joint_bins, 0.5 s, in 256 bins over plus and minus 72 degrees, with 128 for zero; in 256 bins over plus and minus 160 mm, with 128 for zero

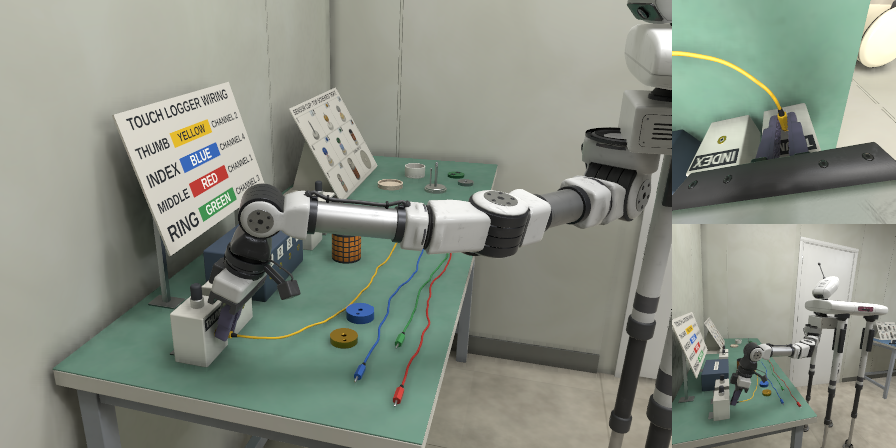R joints -61 91 80 41 -90 -79 21, 840 459 55, 34 0 -94, -1 100 0, 12. Torso joints 507. Base. Camera 399 1232 563, 29 -89 -35, -95 -31 -1

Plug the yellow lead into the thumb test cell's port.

123 127 128 136 129 128 125 0 128 129 128 128
